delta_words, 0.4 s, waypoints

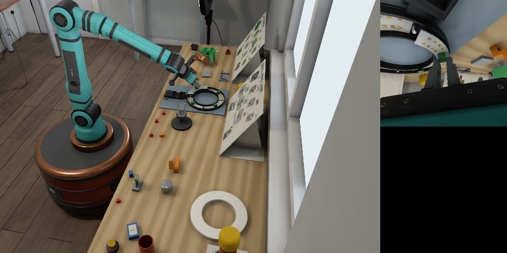R 34 973 1472, 51 79 34, -55 0 83, 13. Camera 1029, 0 65 76, 100 0 0

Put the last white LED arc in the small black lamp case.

R right 1 down 11 close 13
